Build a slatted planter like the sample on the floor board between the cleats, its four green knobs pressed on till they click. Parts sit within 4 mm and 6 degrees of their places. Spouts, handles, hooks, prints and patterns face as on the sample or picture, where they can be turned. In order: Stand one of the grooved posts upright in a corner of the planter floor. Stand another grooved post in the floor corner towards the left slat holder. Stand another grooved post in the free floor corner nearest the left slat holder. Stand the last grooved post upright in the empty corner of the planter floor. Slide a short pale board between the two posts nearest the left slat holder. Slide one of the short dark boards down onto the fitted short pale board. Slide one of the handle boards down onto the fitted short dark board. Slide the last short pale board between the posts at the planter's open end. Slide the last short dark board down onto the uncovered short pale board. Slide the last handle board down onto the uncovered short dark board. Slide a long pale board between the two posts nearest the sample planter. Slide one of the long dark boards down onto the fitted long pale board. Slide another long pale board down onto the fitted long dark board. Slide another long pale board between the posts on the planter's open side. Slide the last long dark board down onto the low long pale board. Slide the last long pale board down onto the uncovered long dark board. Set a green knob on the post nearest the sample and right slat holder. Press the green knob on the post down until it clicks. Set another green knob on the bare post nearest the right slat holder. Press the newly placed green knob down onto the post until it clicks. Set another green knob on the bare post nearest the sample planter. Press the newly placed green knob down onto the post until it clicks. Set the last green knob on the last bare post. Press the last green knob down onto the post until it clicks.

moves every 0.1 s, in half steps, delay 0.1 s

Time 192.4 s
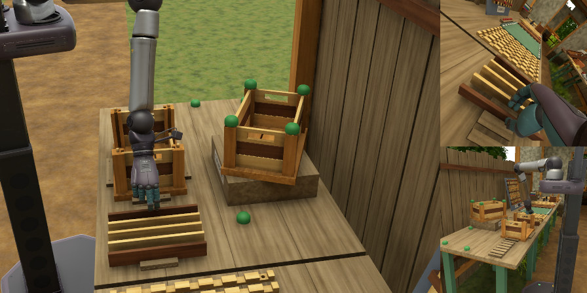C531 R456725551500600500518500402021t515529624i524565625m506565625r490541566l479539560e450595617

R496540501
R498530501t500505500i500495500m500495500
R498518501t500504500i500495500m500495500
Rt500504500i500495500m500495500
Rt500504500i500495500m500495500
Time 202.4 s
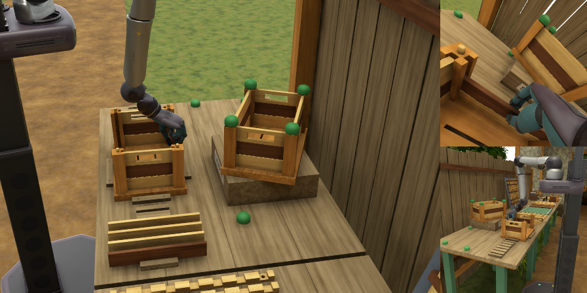C531 R465718627503600501598497517005t515536624i523556625m507556625r490543556l478542551e450581618

Rt500497500i500503500m500503500
Rt500496500i500504500m500504500
hold
Rt500498500i500503500m500502500r500499502l500499501
Rr500498504l500498504
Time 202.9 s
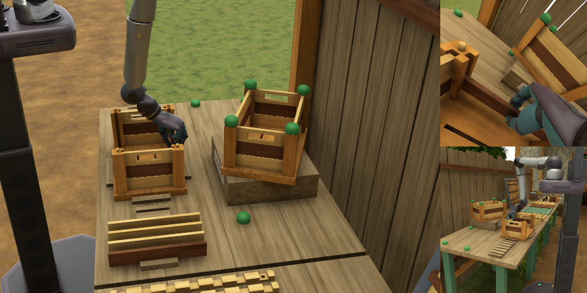C531 R465718627503600500598497517014t515532624i523561625m507561625r490543556l478542551e450581618

Rr501496505l501497504
R499500498501500502500m499501500r500498506l501499505
Rr500500504
Rr500501503l501500502
R498498501i501500500r500500502l500500502
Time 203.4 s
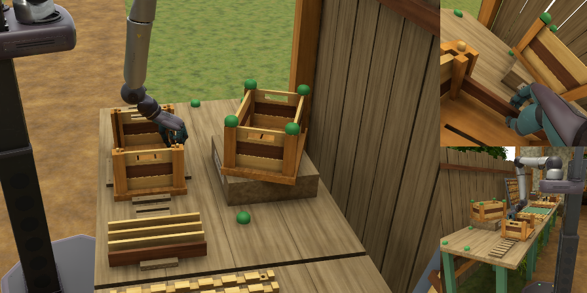C531 R465718627503600501598497517015t515532624i523562625m506562625r490540563l478540557e450581618

Rr500500502
Rr500500502l500500502
R497494500t500497500i500503500m500503500
R497486500500502500500
R498468491500506500500
R496446480500512500500
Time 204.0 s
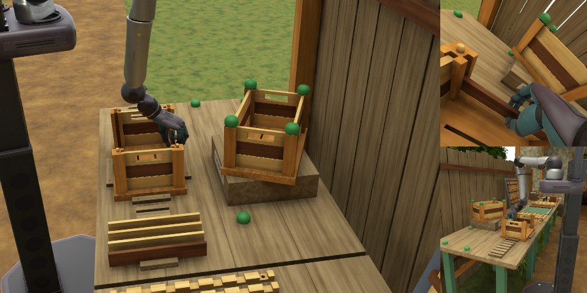C531 R465716627502600501599497516021t515529624i524565625m506565625r490541566l478539559e450579618

R495424464499520498500
R492412446500530500500
R492406430500538500500
R493406419500544500500
R490410413500546500500
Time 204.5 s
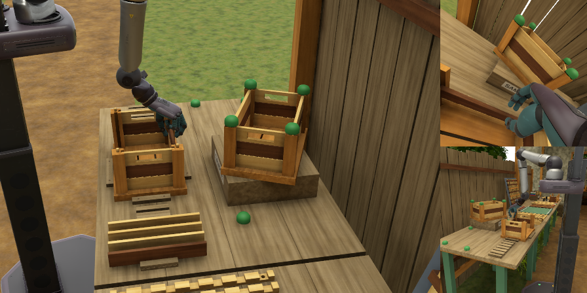C531 R464700616503600500600497496021t515529624i524565625m506565625r490541566l478539559e445562615

R491418407500548500500
R488430401501548502500
R489442396501548502500
R489454390500548500500
R489466384500548500500
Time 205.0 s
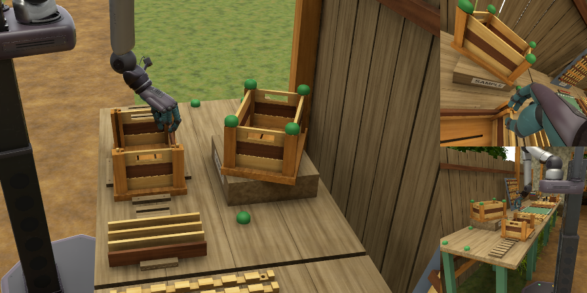C531 R462686596502600500593498463021t515529624i524565625m506565625r490541566l478539559e436547610

R489484382498550501500
R489502382498548501500
R489520387498548501500
R489534390500548500500
R488550399500548500500
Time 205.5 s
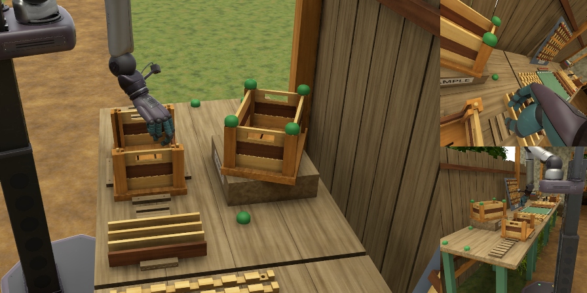C531 R461686572501600499575499434021t515529624i524565625m506565625r490541566l478539559e434549604

R489564406500550500500
R492578414498550501500
R492590422498550501500
R492600427498548501500
R492604430500548500500
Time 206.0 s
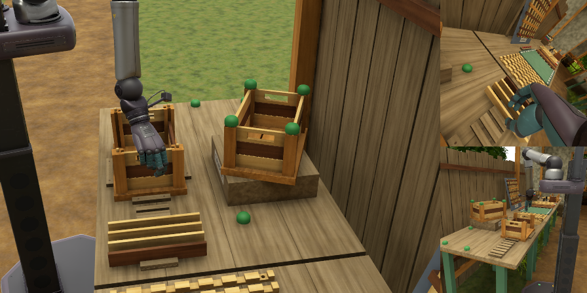C531 R459702554501600499547499412021t515529624i524565625m506565625r490541566l478539559e441567602

R493602434500546500500
R493592440500542500500
R495574454497532500500
R495552467497524500500
R497530481
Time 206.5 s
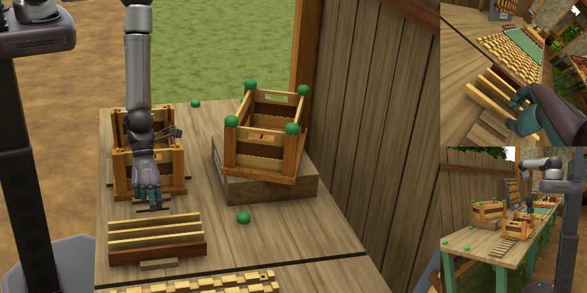C531 R458721542500600499521499402021t515529624i524565625m506565625r490541566l478539559e447590607

R498514491500508500500
hold
hold
hold
hold
R496508501
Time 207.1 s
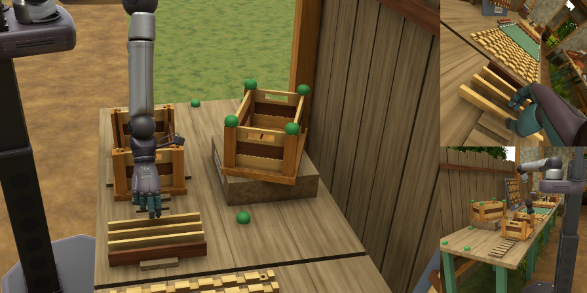C531 R458722541500600500518500402021t515529624i524565625m506565625r490541566l478539559e448593609

R494520500
R494534500
R494542500499498498500t500506500i500495500m500496500
R497538500
R496532501i500495500m500496500
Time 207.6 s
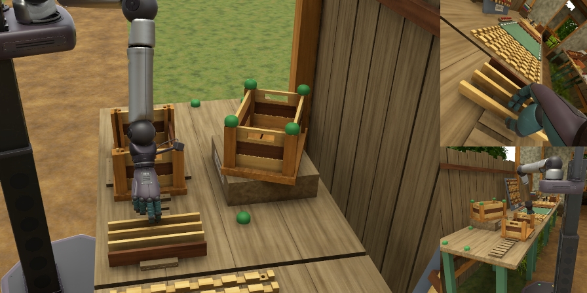C531 R458729541500600499519499402014t515533624i524561625m506562625r490541566l478539559e447600609

Rt500505500i500495500m500495500
Rt500504500i500495500
R498500501t500504500i500495500m500495500
Rt500501500i500499500m501500500
Rt501509497i499496498m500497498r500500499
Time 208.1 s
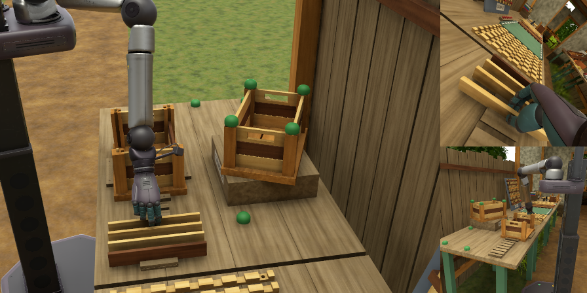C531 R458731541501600499519499402007t515535625i524557626m506558626r490541566l478539559e447602609

Rt502516494i498493497m500494497r500500497l501500497
Rt502521492i498490496m499491496
Rr500500497
R497492500i498489496m499491496r500500497l501500498
R497480500l500500498
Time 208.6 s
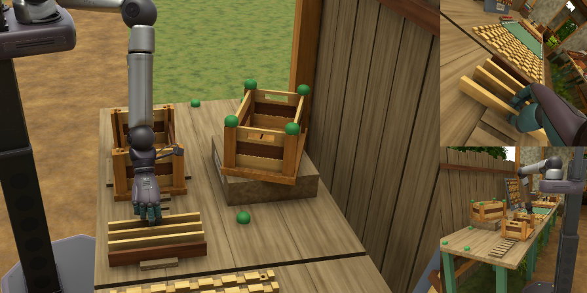C531 R458731541501600499519499402005t515537624i524557625m506557625r490540562l479539556e447602609

R498456504500498500500r500500497l500500498
R499426508501494502500r500500497l500500498
R500402518501488502500
R501388528503478503500r500501497l500501498
R501384544504468505500
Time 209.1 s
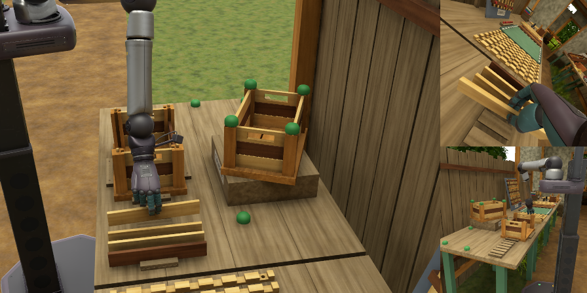C531 R458717543500600499524500403005t515537624i524557625m506557625r490540558l479540553e446586606

R504384553504460505500
R505384560504454505500
R506386564504452505500t503520492r499501499l500501499
R505388567505450506500
R507394571505450506500
